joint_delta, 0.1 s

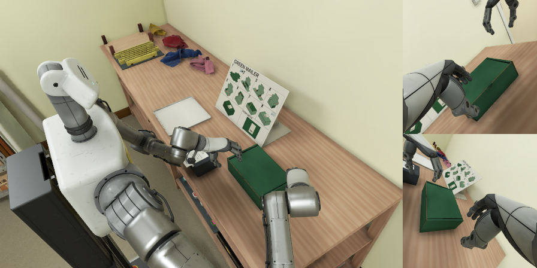R joints 22 75 -36 129 62 -35 9, 560 -269 187, 19 18 -96, 65 71 26, 56, tips 13 16 134, 25 87 135, 7 88 135, -11 89 132. L joints 23 22 -60 132 -10 -87 50, 483 -4 145, 26 -10 -96, -89 36 -28, 68, tips 12 -9 134, 25 -94 135, 7 -93 135, -12 -94 131. Torso joints 797. Base. Camera 92 -659 1016, 30 67 -68, 85 -51 -13

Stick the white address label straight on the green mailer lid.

R598501440453648452370492t500508499i500495500m500497500r500498500 L432541469548356532538495t501497500i500505500m500505500r500504500 B500500500
